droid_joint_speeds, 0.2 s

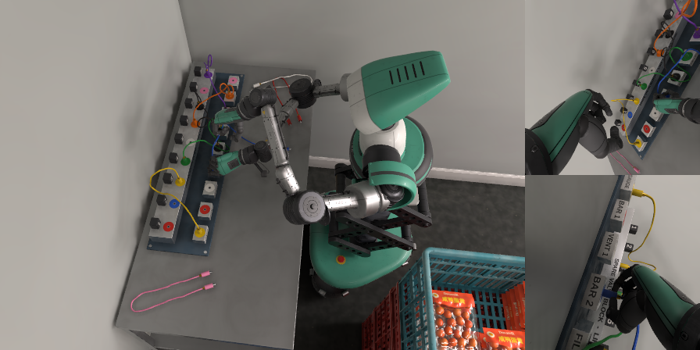R joints 74 18 -78 92 -3 -65 6, 661 19 57, 77 -46 -45, 54 84 7, 1, tips 15 37 105, 19 60 108, 6 45 62, -10 43 56, -22 42 51. L joints 120 29 -69 90 67 -100 24, 569 104 340, 15 35 -92, -92 38 -1, 11, tips 17 -28 106, 18 -65 108, 6 -44 74, -10 -40 66, -22 -39 60. Torso joints 191. Base. Camera 367 874 1412, 6 -51 -86, -100 -8 -2

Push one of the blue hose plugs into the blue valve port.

[-0.01, 0.01, 0.00, 0.01, 0.00, 0.00, 0.00, 1.00, -0.020, -0.106, 0.070, -0.020, 0.114, 0.075, 0.000, 0.000, 0.000, 0.000, 0.000, 0.000, 0.000, 0.000, 0.000, 0.00, 0.00, 0.00, 0.00, 0.00, 0.00, 0.00, 0.88, 0.000, 0.000, 0.000, 0.000, 0.000, 0.000, 0.000, 0.000, 0.000, 0.000, 0.000, 0.000, 0.000, 0.000, 0.000, 0.000, 0.000, 0.000, 0.00]
